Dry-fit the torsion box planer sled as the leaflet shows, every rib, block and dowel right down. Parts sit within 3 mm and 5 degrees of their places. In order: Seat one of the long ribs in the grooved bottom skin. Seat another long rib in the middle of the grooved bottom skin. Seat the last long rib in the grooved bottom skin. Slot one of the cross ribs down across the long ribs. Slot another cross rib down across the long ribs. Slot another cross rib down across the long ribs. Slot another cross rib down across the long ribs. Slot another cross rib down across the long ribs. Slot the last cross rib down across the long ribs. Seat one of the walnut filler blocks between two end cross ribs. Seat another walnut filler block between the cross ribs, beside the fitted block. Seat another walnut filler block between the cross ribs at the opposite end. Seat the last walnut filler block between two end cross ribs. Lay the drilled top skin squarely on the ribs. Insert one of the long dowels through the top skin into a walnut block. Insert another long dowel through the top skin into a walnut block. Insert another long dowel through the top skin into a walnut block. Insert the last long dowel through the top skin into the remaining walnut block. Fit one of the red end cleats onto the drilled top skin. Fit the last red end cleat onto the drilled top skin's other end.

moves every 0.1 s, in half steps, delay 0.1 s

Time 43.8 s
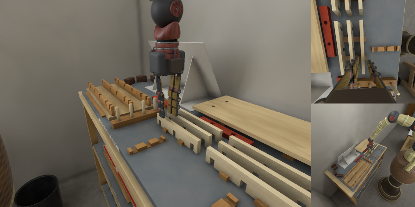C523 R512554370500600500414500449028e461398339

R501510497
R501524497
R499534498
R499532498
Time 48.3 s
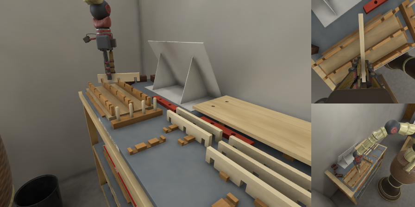C523 R447543452501600499504499400011e420402380

R428496585503466501500
R428494585502466499500
R426496586502466499500
R428498585503468501500
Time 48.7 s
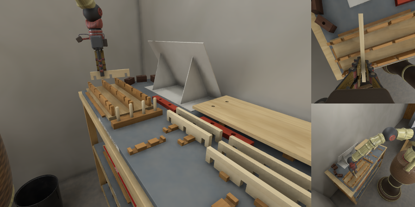C523 R432543471501600499528499404011e411411389

R437506575503470501500
R448516562503476501500
R467526536503486501500
R486530513503494501500
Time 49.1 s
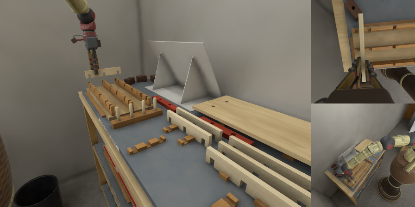C523 R419545488501600499548499412011e404424397

R497518497
R500502496502500499500
hold
R498496496
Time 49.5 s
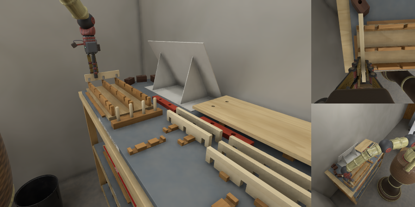C523 R418549490500600500551500414011e403428398

hold
hold
R498500494
R499504492
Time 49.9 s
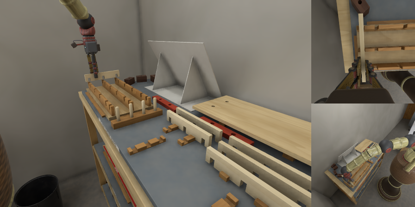C523 R417550490500600500551500414011e403428398

R497510493
R498512494
R498518494
R498524496
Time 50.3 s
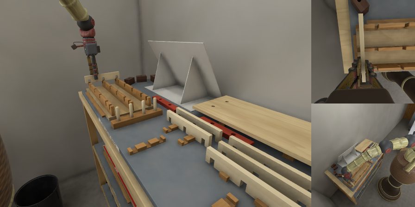C523 R417552490500600500551500414011e403430399

R498528496
R498526496
R498524496
R498522496
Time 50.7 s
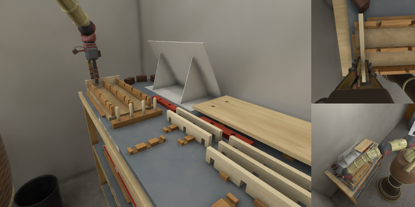C523 R417558490500600500551499414011e403434399

R498512496
hold
hold
R498496496
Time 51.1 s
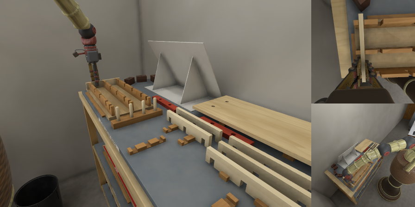C523 R417561490500600500551500414011e404437400

hold
hold
hold
hold
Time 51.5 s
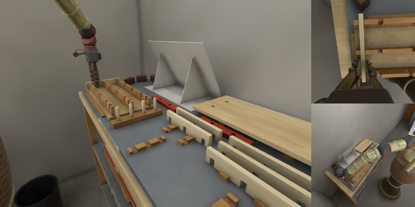C523 R417561490500600500551500414011e403437400

hold
hold
hold
R498496496500500500515
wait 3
R498494496
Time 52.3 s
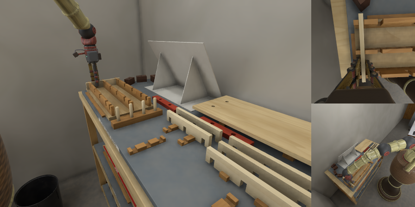C523 R417561490500600500551500414021e403437400

hold
hold
hold
R498478496
R502454495
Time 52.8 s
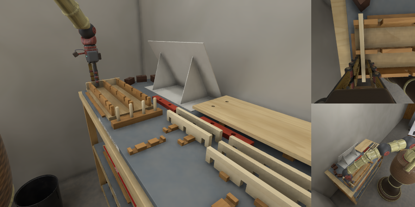C523 R417561490500600500551500414026e404436400

R512426486502506499500
R523414468500512500500
R544430446500520500500
R562456427500526500500
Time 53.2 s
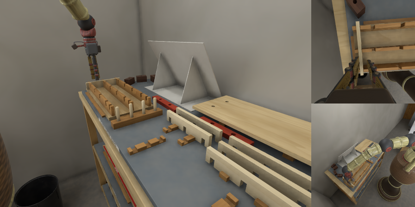C523 R420549487501600500547500412026e405424396

R575484416498532501500
R577492415498534501500
R575496416498534501500
R573494416500532500500
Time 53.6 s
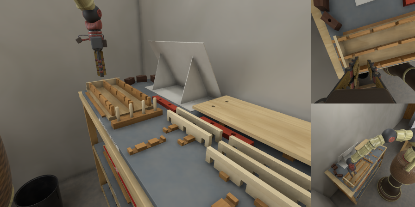C523 R434544471500600501527501404026e413411388

R574496414499532498500
R575496411497532499500
R574496414497534499500
R575496416498534501500
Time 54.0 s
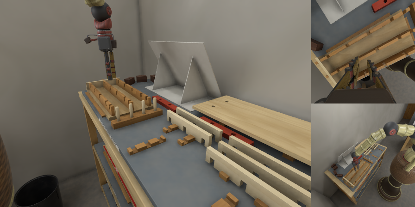C523 R450544453500600501503501400026e422403380

R575496416500532500500
R577496415499532498500
R574496414499532498500
R574496414497532499500
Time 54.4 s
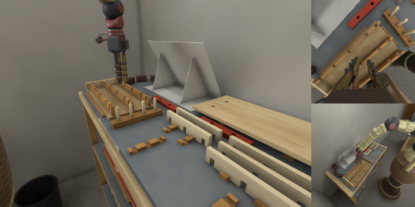C523 R467544436500600501479501402026e431398371

R574496414497534499500
R576494417499534498500
R575496416500532500500
R574496414500532500500
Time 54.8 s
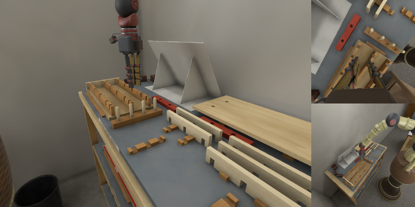C523 R483544418500600500456500410026e440395362

R574496414499534498500
R575496416497534499500
R575496416497532499500
R575496416499532498500
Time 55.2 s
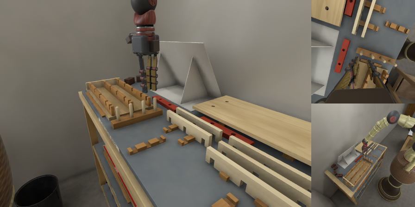C523 R499544400500600500436500423026e449394353

R575498416499532498500
R573500416499532498500
R563520429499528498500
R546542445499522498500
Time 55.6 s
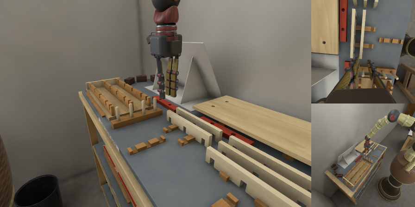C523 R515544383500600501420500441026e458395343

R524548470
R508540488499504498500
R499520498
hold
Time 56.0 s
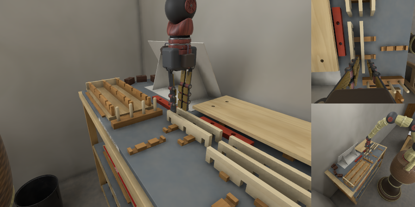C523 R522553376500600500414500449026e465402341

hold
hold
R499510498
R501524497
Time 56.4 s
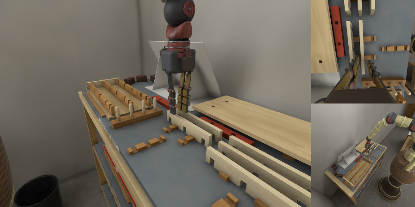C523 R521554375500600500414500449026e465402341

R499534498
R499532498
R497528499500500500500
R497520497
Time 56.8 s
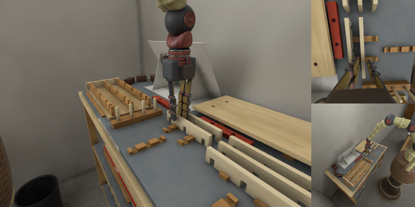C523 R522561376500600500414500449026e467407342

R498510496
hold
hold
R499496498500500500474
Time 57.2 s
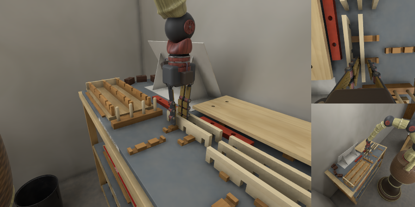C523 R522564376500600500414500449026e468410343

hold
hold
hold
hold
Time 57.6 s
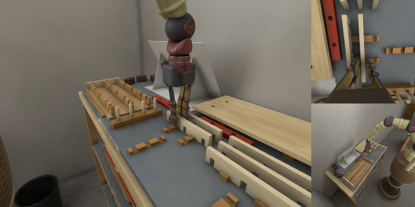C523 R522564376500600500414500449017e468410343

hold
hold
hold
hold
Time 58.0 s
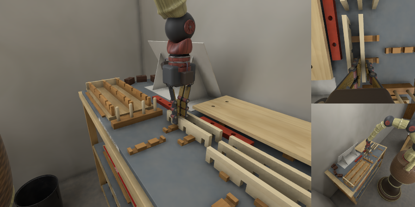C523 R522564376500600500414500449011e468410343

hold
R497476497
R497454499
R494426502500498500500
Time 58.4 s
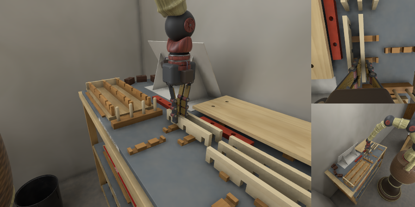C523 R522562376500600500414500449011e468409343

R486412508501494502500
R468414531500486500500
R447430553500476500500
R429458572498468501500
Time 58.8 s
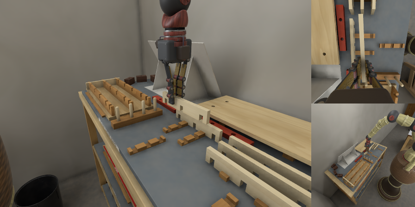C523 R517546380501600500418501443011e461397341

R424482581499464503500
R419496580499462503500
R419496580501464502500
R418496579503464501500
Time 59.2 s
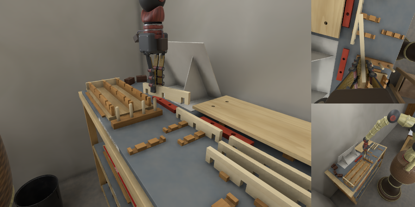C523 R501542397500600499435499424011e451394350

R417496579503464501500
R417496579503464501500
R419496580502464499500
R419496580500462500500
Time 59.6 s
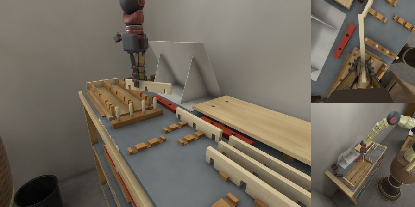C523 R484542415500600500457500410011e442394359

R419496580501462502500
R419496580501464502500
R419496580503464501500
R419496580503464501500
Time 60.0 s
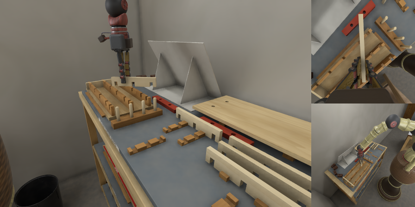C523 R468542433500600499483499402011e432396368

R419496580503464501500
R419496580502462499500
R420496582502462499500
R419496580501464502500
